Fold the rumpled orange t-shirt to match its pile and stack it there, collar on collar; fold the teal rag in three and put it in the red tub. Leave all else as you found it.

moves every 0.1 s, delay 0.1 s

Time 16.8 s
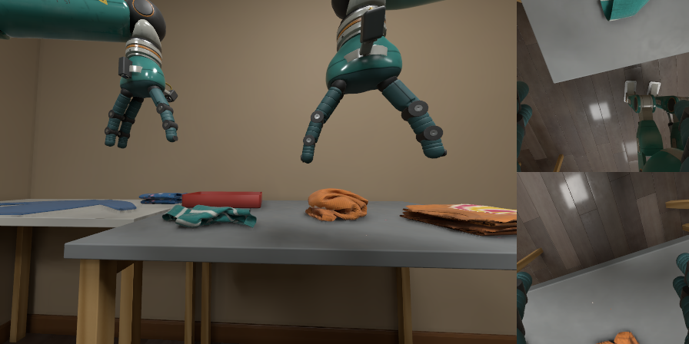C498 R535490307500600499405500533126t500425646i512574647m488574647e600444272 L443480332500600500594500467126t500575645i512426647m488426647e384446294 E520497

hold
R500498500 L500498500
R500493500e500503503 L500493500e500496501
R500486500e499503505 L500486499e500491501
R500481500501500500500e498497504 L500481499501500500500e500486501
R500477499e497491502 L500476500e501482500
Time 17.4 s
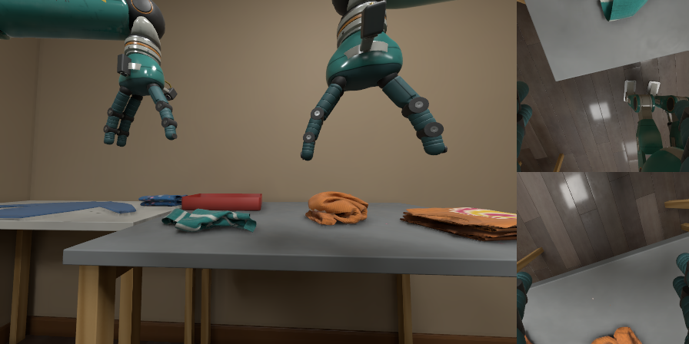C498 R535489307500600500405500533126t500425646i512574647m488574647e599448273 L443479332500600501594500467126t500575645i512426647m488426647e384448294 E520497

R500475499e496488501 L499475500e502481501
R500478500e496487501 L499477499e501482501
R500477500e496483499 L500478499500500500500e501480500
R500478500500500499500e497482498 L500477500e501479499
R500479499e497482497 L500479500e500479498
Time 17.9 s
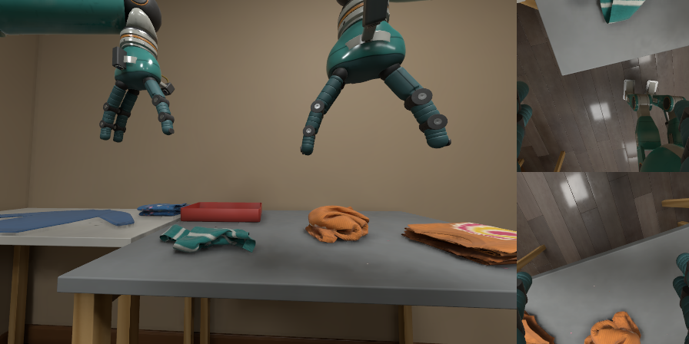C498 R534487305500600500405500533126t500425646i512574647m488574647e597452271 L443477330500600502594500467126t500575645i512426647m488426647e384448292 E520497

R499479499501500500500e497482496 L500480500501500500500e500478497
R500480500e497482495 L500480500e500479497
R500480500e496482495 L500479499e500479498
R500477499e495479494 L500476499e500477497
R500477499e495478492 L500477499e500475496
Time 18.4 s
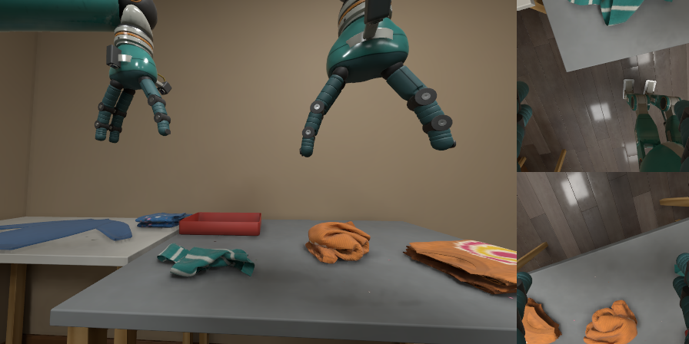C498 R533488303500600501405500533126t500425646i512574647m488574647e594455267 L442478328500600503594500467126t500575645i512426647m488426647e384449289 E520497

R500478500e494478491 L500478499e501476495
R500480500e493480490 L500479500e501479496
R500480500e492481489 L500480501e502480496
R500482500e491483488 L500483501e503482496
R501489501e490487487 L500489501e504486496
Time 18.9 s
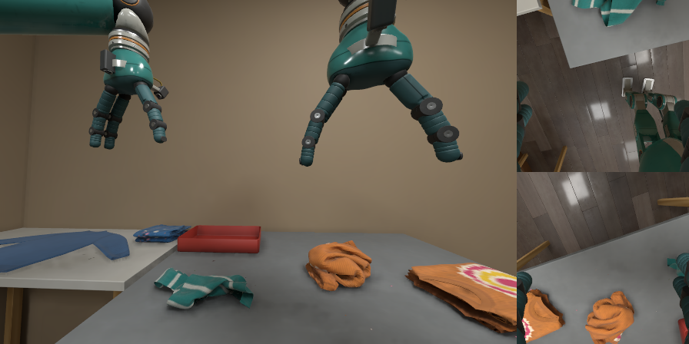C498 R533493302500600501405500533126t500425646i512574647m488574647e590460260 L441483327500600502594500467126t500575645i512426647m488426647e384454286 E520497

R501498502499500500500e490495490 L501496502499500501500e505493498
R501503502498500500500e493503496 L501502504498500501500e505501502
R501506502e498507502 Le503505504
L500501501
R500495499501500500500
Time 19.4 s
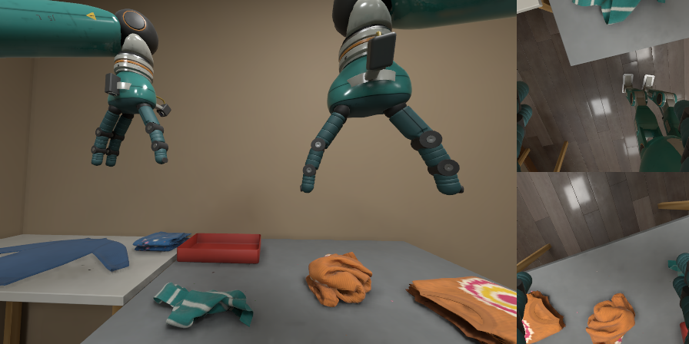C498 R533500303500600498405500533126t500425646i512574647m488574647e587466257 L442490328499600499594501467126t500575645i512426647m488426647e386459286 E520497

hold
E500514
hold
hold
hold
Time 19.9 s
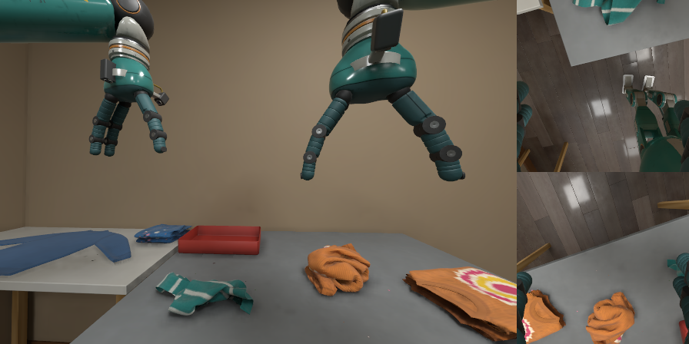C500 R533498302500600499405500533126t500425646i512574647m488574647e587465257 L442488327499600500594501467126t500575645i512426647m488426647e386458286 E520500

hold
hold
E499502
E490519
E475547
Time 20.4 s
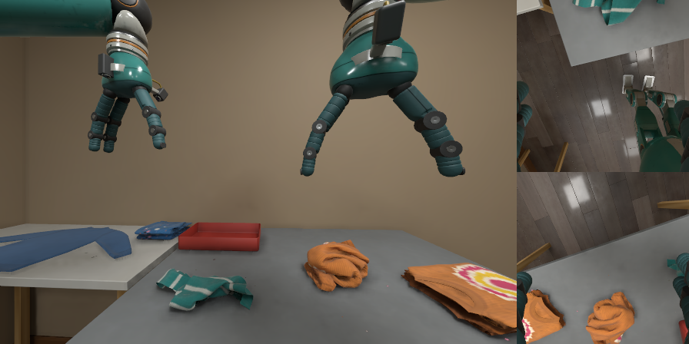C501 R533498302500600499405500532126t500425646i512574647m488574647e587465257 L441488327499600500594501467126t500575645i512426647m488426647e386458285 E519500

E460577
E452593
E454589
E467563
hold
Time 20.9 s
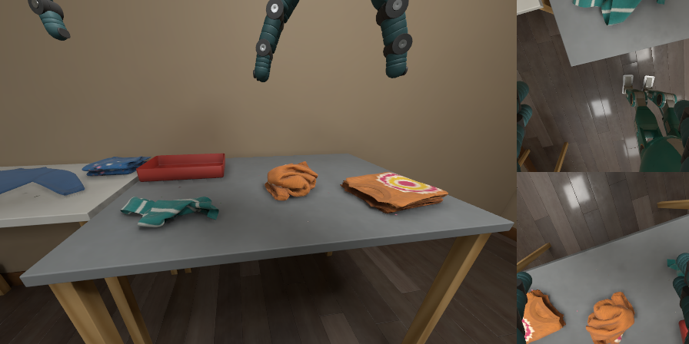C526 R515487307500600499401500510126t500425646i512574647m488574647e578454276 L420477311499600500599501489126t500575645i512426647m488426647e376447258 E506525

hold
hold
hold
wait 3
B503498502
B511494506
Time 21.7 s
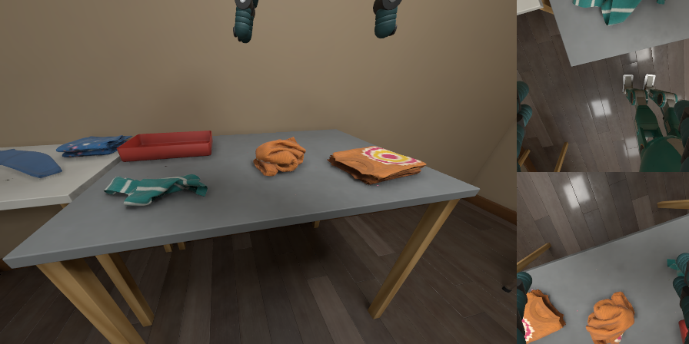C528 R513486307500600499400500508126t500425646i512574647m488574647e577453278 L418476309499600500600501491126t500575645i512426647m488426647e375446255 E505528

B521488512
B530482518
R502502504 B539477523
B546473527
B551470531
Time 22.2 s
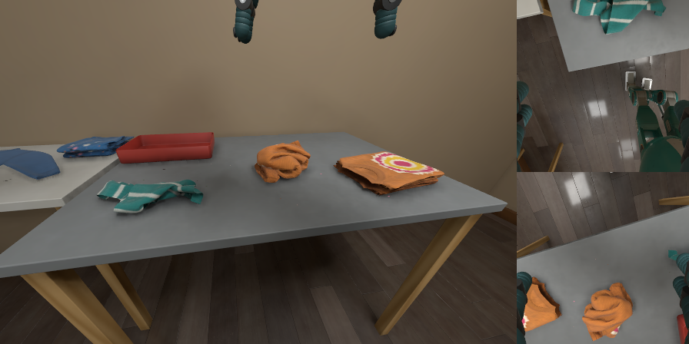C528 R513486308500600499400500508126t500425646i512574647m488574647e577453278 L418476309499600500600501491126t500575645i512426647m488426647e375446255 E505528

B555469533
B557468534
B557468534
B554469532
B551470530
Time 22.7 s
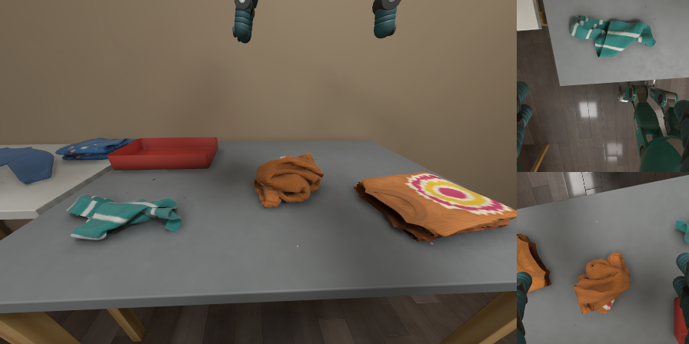C528 R513486308500600499400500508126t500425646i512574647m488574647e577453278 L418476309499600500600501491126t500575645i512426647m488426647e375446255 E505528

B546473527
B540477524
B532482519
B522487514
B512493508
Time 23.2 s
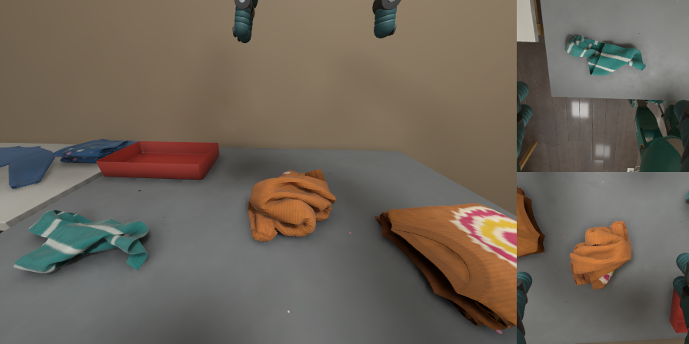C529 R513486308500600499400500508126t500425646i512574647m488574647e576453277 L418476309499600500600501491126t500575645i512426647m488426647e374446254 E505528

hold
hold
hold
hold
hold
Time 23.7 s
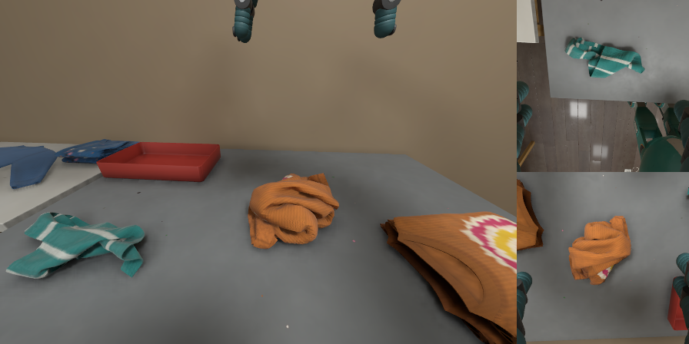C528 R513486308500600499400500508126t500425646i512574647m488574647e577453278 L418476309499600500600501491126t500575645i512426647m488426647e375446255 E505528

hold
hold
E500501
R500500500 E494510
E484526
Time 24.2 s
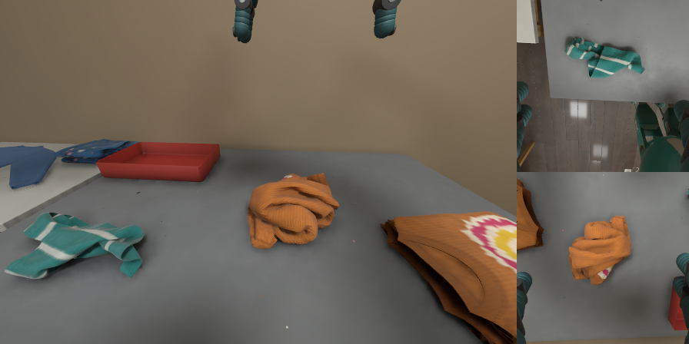C528 R513486308500600499400500508126t500425646i512574647m488574647e577453278 L418476309499600500600501491126t500575645i512426647m488426647e375446255 E505528

E478535
E481529
hold
hold
hold
